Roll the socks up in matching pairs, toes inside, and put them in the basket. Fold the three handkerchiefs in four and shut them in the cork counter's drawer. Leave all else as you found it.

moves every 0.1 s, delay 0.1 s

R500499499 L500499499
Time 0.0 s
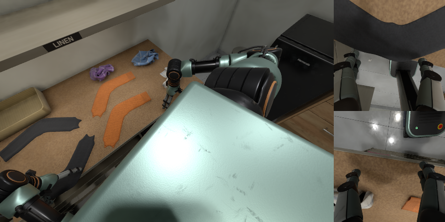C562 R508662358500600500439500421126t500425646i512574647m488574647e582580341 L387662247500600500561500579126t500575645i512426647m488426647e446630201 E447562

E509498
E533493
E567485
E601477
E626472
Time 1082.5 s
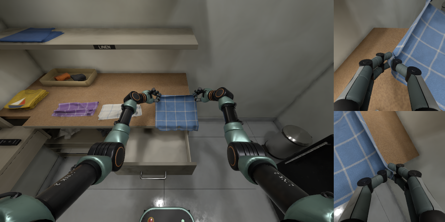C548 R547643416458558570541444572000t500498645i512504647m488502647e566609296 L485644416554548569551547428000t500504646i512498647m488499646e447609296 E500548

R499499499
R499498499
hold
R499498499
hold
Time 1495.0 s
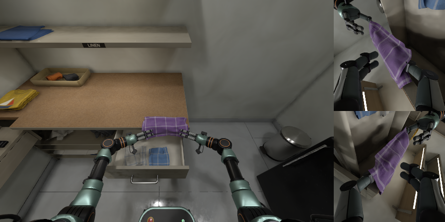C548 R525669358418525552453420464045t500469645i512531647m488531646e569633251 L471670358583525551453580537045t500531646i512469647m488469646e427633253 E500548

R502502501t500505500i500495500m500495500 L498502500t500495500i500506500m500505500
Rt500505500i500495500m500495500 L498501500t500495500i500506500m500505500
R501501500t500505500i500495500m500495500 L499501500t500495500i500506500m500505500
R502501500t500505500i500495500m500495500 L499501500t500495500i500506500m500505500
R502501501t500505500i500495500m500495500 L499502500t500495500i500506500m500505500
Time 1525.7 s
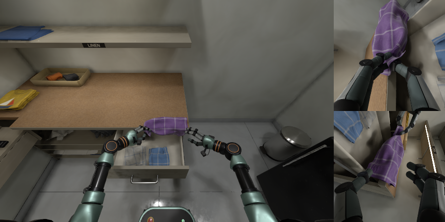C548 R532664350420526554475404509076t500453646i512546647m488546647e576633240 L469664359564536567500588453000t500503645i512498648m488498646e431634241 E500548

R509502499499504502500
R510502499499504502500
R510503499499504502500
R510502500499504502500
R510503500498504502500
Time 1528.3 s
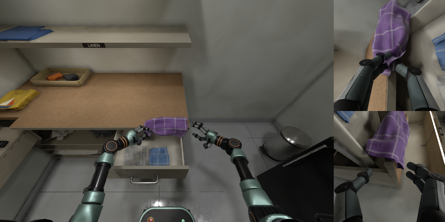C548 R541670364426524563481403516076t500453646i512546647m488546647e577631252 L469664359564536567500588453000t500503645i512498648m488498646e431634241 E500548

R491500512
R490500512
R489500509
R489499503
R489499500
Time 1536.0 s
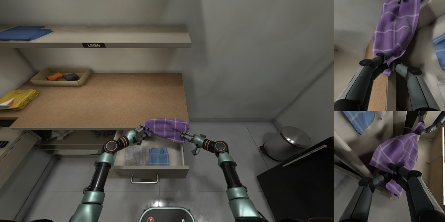C548 R524673356427537558456410502000t500500645i512505647m488504647e565634244 L469664359564536567500588453000t500503645i512498648m488498646e431634241 E500548

hold
hold
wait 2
R501494500498501499500 L500496499499501500500
R503488500497501499500 L500493499498501500500
R503486500496501499500 L501491499497501500500
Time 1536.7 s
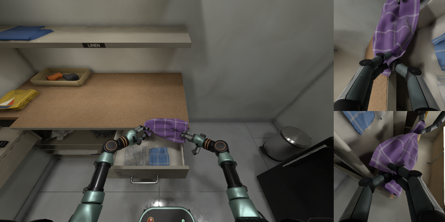C548 R524672356428539558455411504000t500500645i512505647m488504647e565634244 L469663359565537567500588452000t500503645i512498648m488498646e431634241 E500548

R503486500496501500500 L501491498496501499500
R503486500496501500500 L501491499496501499500
R503486500496501500500 L500492499497501499500
R503486500496501499500 L500491499497501499500
R503486500495502500500 L500490499497501500500
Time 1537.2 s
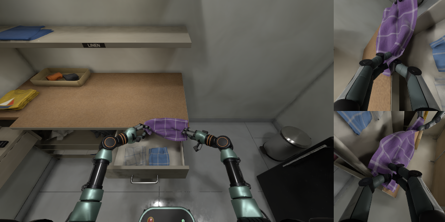C548 R526665356429543556455412511000t500500645i512505647m488504647e566634244 L469660359567540563500584446000t500503645i512497648m488498646e430634242 E500548

R503485500492504503500 L501488499496501500500
R503484500489506507500 L501486498496501499500
R503484500487506509500 L501486498496501499500
R503484500486507509500 L501485498496501499500
R503484500486507509500 L501485499496501499500
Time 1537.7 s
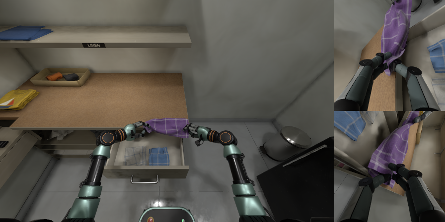C548 R528658357430547554465412531000t500500644i512505647m488504647e569634245 L470653359568544559500580440000t500503645i512497648m488498646e429634244 E500548

R503485499486507509500 L501485499496502499500
R503484500486507510500 L501485498496502499500
R503483500486507510500 L501485498496501499500
R503483500486507509500 L501485498496501499500
R504484500486507509500 L501485499496501499500
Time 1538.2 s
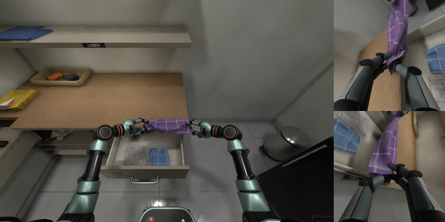C548 R529650357429548551485419556000t500500644i512505647m488503647e572633248 L470646358570547554500576435000t500502645i512497648m488498646e428633248 E500548

R503485500486507509500 L501485499496501499500
R503484500486507509500 L502484498496500499500
R503479499489509508500 L502480498495496497500
R503475498491511507500 L502475498493491494500
R502474498492513506500 L502474498492488493500
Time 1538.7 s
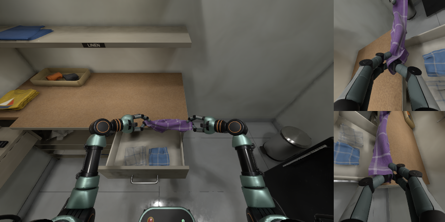C548 R531641357428549550506433574000t500500644i512506647m488503647e576632251 L471638358570549552504570428000t500502645i512497648m488499646e427633251 E500548

R502473498492513506500 L502473498491487493500
R502474498493513506500 L502474498492488493500
R503474499493513506500 L502473499492488493500
R502474499492513506500 L502473499492488493500
R502472499492513506500 L502472498491488493500
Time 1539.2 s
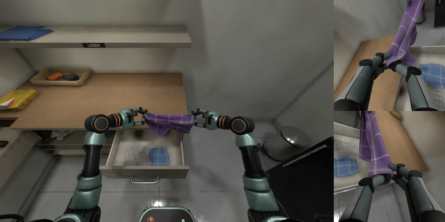C548 R532627357436549559530445578000t500500644i512506647m488503647e576632250 L472624357563549559529556422000t500502645i512497648m488499645e431633252 E500548

R502473499492513506500 L502474498491488493500
R502475499493512505500 L502475498492488494500
R501484499496508503500 L501484499
L500494499499497499500
hold
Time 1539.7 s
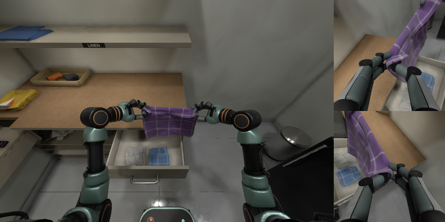C548 R533617357444551565548457576000t500500644i512506647m488502647e574631254 L473613357557551564547543423000t500502645i512496648m488500645e439632257 E500548

R500499499
L500499499
hold
hold
hold
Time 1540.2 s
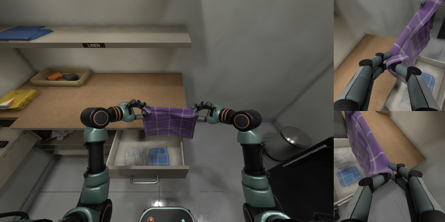C548 R533617357444551565548457576000t500500644i512506647m488502647e574631254 L473613357557551564547543423000t500502645i512497648m488499645e439632257 E500548

hold
hold
hold
hold
hold
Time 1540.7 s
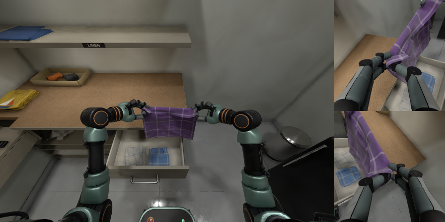C548 R533617357444551565548457576000t500500644i512506647m488502647e574631254 L473613357557551564547543423000t500502645i512497648m488499645e439632257 E500548

hold
hold
hold
hold
hold
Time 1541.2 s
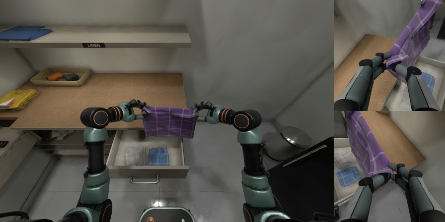C548 R533617357444551565548457576000t500500644i512506647m488502647e574631254 L473613357557551564547543423000t500502645i512497648m488499645e439632257 E500548

hold
hold
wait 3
R500504501 L500504501
R499508504 L500509503
R499511506 L500511504
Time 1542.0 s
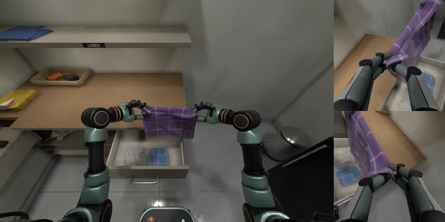C548 R533618358444551565548457576000t500500644i512506647m488502647e574631254 L473615358557551564547543423000t500502645i512497648m488499645e439633257 E500548

R499511506 L500511505
R500511505 L500512504
R500510505 L500511505
R500507509499500500500 L500508509499500500500
R500504513 L500504514
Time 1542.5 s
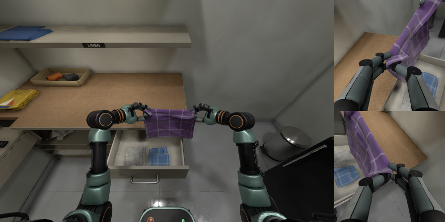C548 R533624361443551565548457576000t500500644i512506647m488502647e571632254 L473621361557551564547543423000t500502645i512497648m488499645e439633256 E500548

R500503515499499500500 L500503516499501500500
R500503515 L500503516
R500502514499500500500 L499502515
R500502514499500500500 L499502515500501500500
R500502514499499500500 L500502516499501500500
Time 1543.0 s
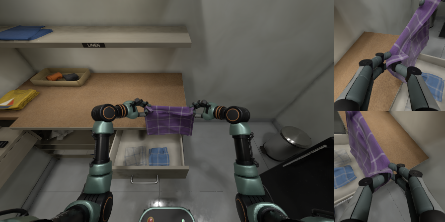C548 R533626369443552563547458578000t500500644i512506647m488502647e570631260 L473623369558552562546542422000t500502645i512497648m488499645e439631262 E500548

R500503515 L500503516
R500504514499499500500 L500504515499501500500
R500504513 L500505514
R500504512499499500500 L499505514
R500505512 L499505514499501500500
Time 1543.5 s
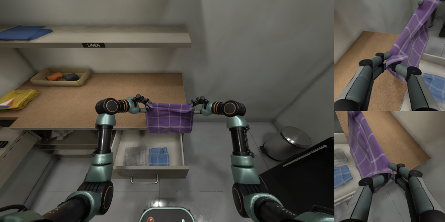C548 R533629378441554561545460579000t500500644i512506647m488502647e568628268 L473626379559553560545541420000t500502645i512497648m488499645e438628271 E500548

R500505513 L500505513
R500505513499499500500 L500505514499501500500
R500504513 L500505514
R500504513499499500500 L499505514499501500500
R500504513 L500505513
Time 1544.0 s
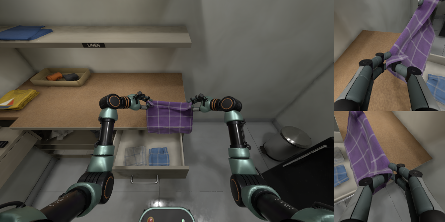C548 R533632384440554559544461581000t500500644i512506647m488502647e568626273 L473629386561554558543539419000t500502645i512497648m488499645e438625276 E500548

R500505512499499500500 L499505513
R500506510 L500506512499501500500
R500506509499499500500 L500507510
R500507508 L500507509499501501500
R501507508499500499500 L500508508
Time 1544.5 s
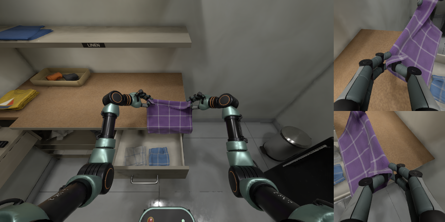C548 R533635390439555557542462582000t500500644i512506647m488502647e567622279 L473633392562555556542538417000t500502645i512497648m488499645e437621282 E500548

R501507508499499499500 L500508509
R500507508 L499508509499501500500
R500507508499499500500 L499507509
R500507508498499499500 L499508509499501501500
R500506508 L500508509499501501500
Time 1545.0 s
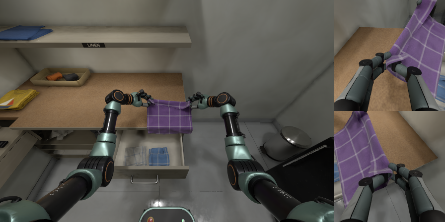C548 R534640395438557555541463584000t500500644i512506647m488502647e566619284 L473638398562557554540537416000t500502645i512497648m488499645e437618287 E500548

R500507508 L500507508499501501500
R500508507499499500500 L500508507
R500509506 L500510506499501501500
R500509506499499499500 L500510506
R500509505 L500510506
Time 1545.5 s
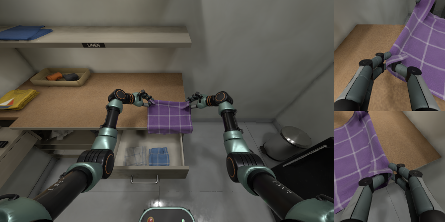C548 R534645399438558553539465585000t500500644i512506647m488502647e566616289 L473643402562559552537536414000t500502645i512497648m488499645e437614292 E500548

R500509505 L500510506499500500500
R500509505499499499500 L500510506499501501500
R500509506 L500510506
R500508506 L500509506
R500506502499500500500 L500505503
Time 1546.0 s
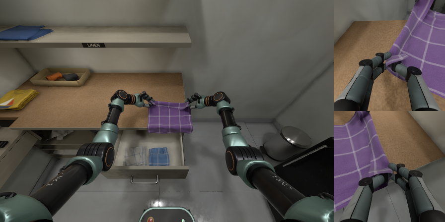C548 R534651403438560551537465586000t500500644i512506647m488502647e565611293 L473650406562560550536535414000t500502645i512497648m488499645e438609297 E500548

hold
hold
hold
L499499498499501500500
hold
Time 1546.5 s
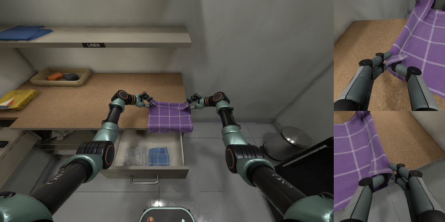C548 R534651403438560550537466586000t500500644i512506647m488502647e565611294 L474650407563560550536535413000t500502645i512497648m488499645e438608298 E500548

L499499499500500500500
hold
hold
hold
hold
hold
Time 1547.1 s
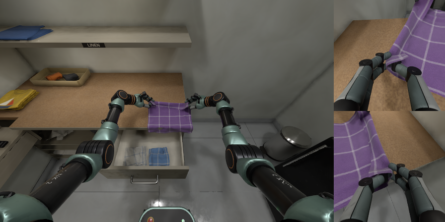C548 R534651403438560550537466586000t500500644i512506647m488502647e565611294 L473650407563560550536535413000t500502645i512497648m488499645e437608298 E500548

L500498499
hold
R500498497502497499500 L500497497503502501500
R500496494507493497500 L500496493507507503500
R500495491510490495500 L500495490510510505500
R500495490511489494500 L500494489511512506500
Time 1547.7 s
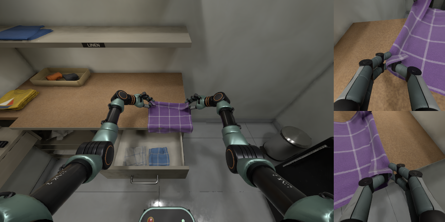C548 R534651403437559550532461586000t500500644i512506647m488502647e565611293 L473650406564559549531539413000t500502644i512497648m488499645e437609297 E500548

R500495491511488494500 L500495489511512506500
R500496491511488495500 L499494490511511505500
R500495491511488495500 L500495489510511505500
R500495491511488495500 L500494490511512505500
R500496491510491496500 L500495489510509504500
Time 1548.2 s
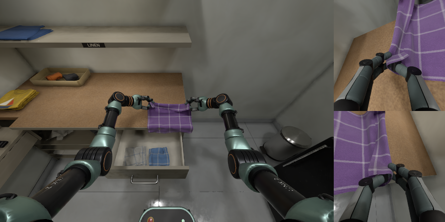C548 R534649398432556547507441580000t500501644i512505647m488504647e568614290 L474647400568556547507559420000t500502644i512497648m488498646e435613292 E500548

R500497491507496497500 L499497489508504503500
R500498491505500498500 L500498489506501502500
R500498491505501499500 L500498489505500501500
R500499491505501499500 L500498489504499500500
R500499491505501499500 L500498489505499500500
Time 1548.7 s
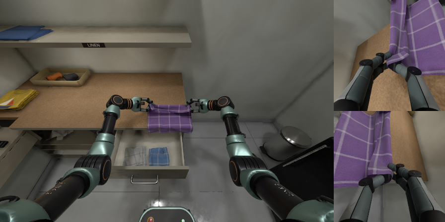C548 R534648394432554550500432573000t500501644i512504647m488504647e568618285 L473646396569553549499568427000t500502644i512497648m488498646e435618287 E500548

R499499491505501500500 L500498489505499501500
R499499491505500500500 L500498488505500501500
R500499492505500499500 L500499489504499501500
R500501492504501499500 L500501490504499501500
R500502492504501499500 L500503490503499501500
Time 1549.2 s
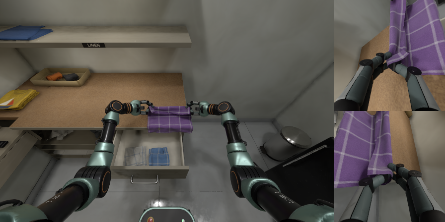C548 R534648390433550556500425567000t500501644i512504647m488504647e568623277 L473646390567550555500574433000t500502645i512497648m488498646e435624277 E500548

R499502493503501499500 L500503491503499501500
R500502493503501499500 L500503491503499501500
R499501493503502499500 L500502491503499501500
R500502492503501499500 L500502491503499501500
R499502492503501499500 L500503490503499501500
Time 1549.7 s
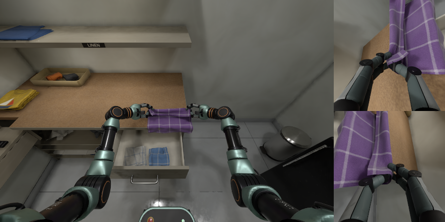C548 R533649387436548560501422563000t500501644i512504647m488504647e568626272 L473648386565548559500578437000t500502645i512497648m488498646e436627271 E500548

R500502493503501499500 L500503490504499501500
R500501493503501499500 L501503491503499501500
R500502492503501499500 L501503491503499501500
R500502492503501499500 L500503491503499501500
R499502492503502499500 L500504491503499501500
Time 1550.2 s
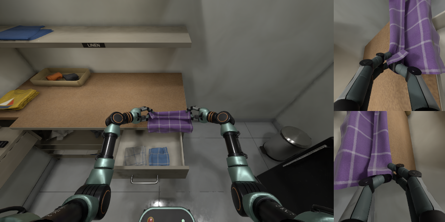C548 R534651384438546563500419559000t500501644i512504647m488504647e568628267 L473649382563546562500581441000t500502645i512498648m488498646e437630266 E500548

R499502491503502499500 L500504491503499501500
R500502491503501499500 L500504491502498501500
R500502492503501499500 L500503491502498501500
R500503492502502499500 L500503491503499501500
R500503491502502499500 L500504491503499501500
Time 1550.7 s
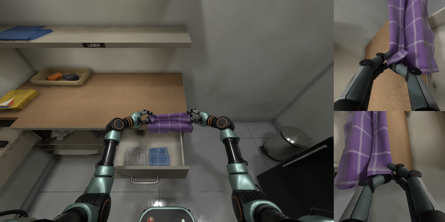C548 R533652380440544567500417555000t500501644i512504647m488504647e567631261 L473652378560544566500583444000t500502645i512498648m488498646e438632260 E500548

R500502493502501499500 L500503493
R500500496 L500500496
hold
hold
hold
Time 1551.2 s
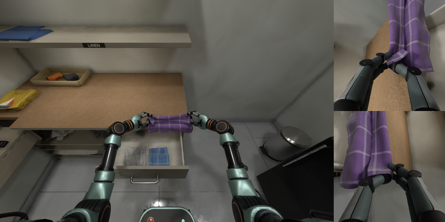C548 R533653378442543569500415553000t500501644i512504647m488504647e566632258 L473653376559543568500585447000t500502645i512498648m488498646e438633256 E500548

hold
R500498496501500500500 L500500496501499501500
R500498493502501499500 L500500493502499501500
R500499491 L500501492
R500498491502501500500 L499500492502499500500
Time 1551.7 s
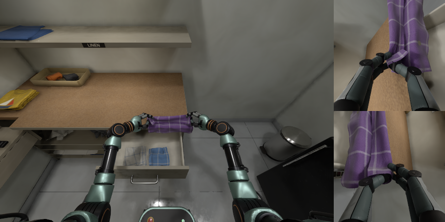C548 R533653376442543570500415552000t500501644i512504647m488504647e566632256 L473654374559543569499585448000t500502645i512498648m488498646e439633254 E500548

R500498491 L499501492502499500500
R500498492502500499500 L500501492
R500499493 L500500493502500501500
R500500493501500500500 L500500494
R500499494 L500500495501500500500
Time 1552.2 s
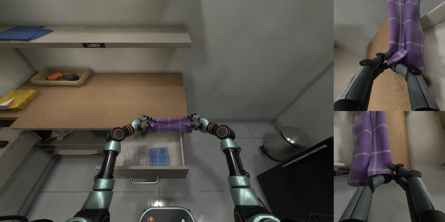C548 R534653372443541571500414550000t500501644i512504646m488504647e566633252 L473654371558541571499587450000t500502645i512498648m488498646e439634250 E500548

R500499494501500500500 L500500494
R500500493 L499501494
R500500493501500500500 L499500494501500500500
R500499493 L500500494
R500499494 L500500494
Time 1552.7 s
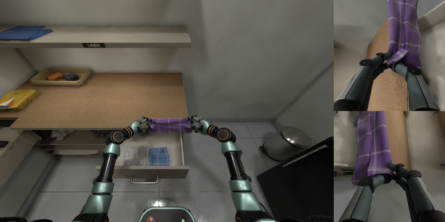C548 R534653369443540572500413549000t500501644i512504646m488504647e567634248 L473655368558540571500587451000t500502645i512498648m488498646e439634247 E500548

R500500496
hold
hold
hold
R500500497501500500500 L500501497
R500502495 L500503495501500500500
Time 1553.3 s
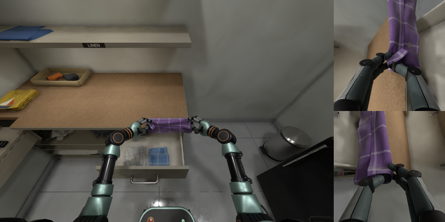C548 R533654368443540572500413549000t500501644i512504646m488504647e567634246 L473655367558540571500587451000t500502645i512498648m488498646e439634246 E500548

R501504494 L500503494
R501504495501500500500 L500503494501500500500
R500504495 L501503494
R500504495 L501503494501500500500
R500503494501500500500 L500503495
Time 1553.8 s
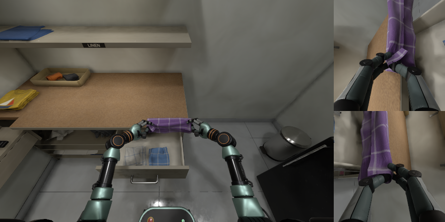C548 R534656366443539572500412548000t500501644i512504646m488504647e567634245 L473657365558539572500588452000t500502645i512498648m488498646e439635243 E500548

R500503494 L500503495
R500504495501500499500 L500503494501500501500
R500505495501500500500 L500504494
R500505495501500500500 L500504494501500500500
R501504495502500500500 L500504494
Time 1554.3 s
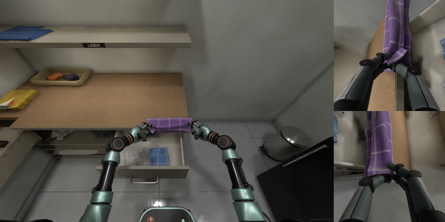C548 R534659364443538573500412547000t500501644i512504646m488504647e567634242 L473660362558539572500588453000t500502645i512498648m488498646e439635241 E500548

R500504495 L500504494502500500500
R500505494 L500504495
R500505494501500500500 L500504495
R500504495 L500504494501500500500
R500504495 L500504494
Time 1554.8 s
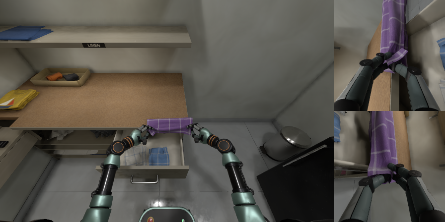C548 R534662361443537573500411545000t500501644i512504646m488504647e567634239 L473662360558537573500589455000t500502645i512498648m488498646e439635238 E500548

R500504496501500500500 L500503495501500500500
R500502498 L500502498
R500500501 L501501501
R500499503 L501500503
R501499504 L500499503499500500500
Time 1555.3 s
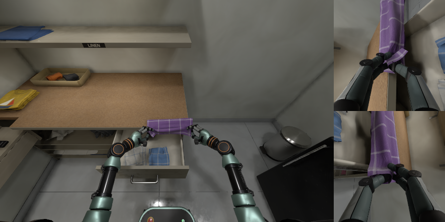C548 R534663361443536574501410545000t500501644i512504646m488504647e567634239 L474664359558536573500590456000t500502645i512498648m488498646e439635237 E500548

R501499504499500499500 L500499503
R500499503 L501499503
R500498503499500500500 L501499503499500500500
R500498503 L500499503
R501498503499500500500 L500499503498500501500
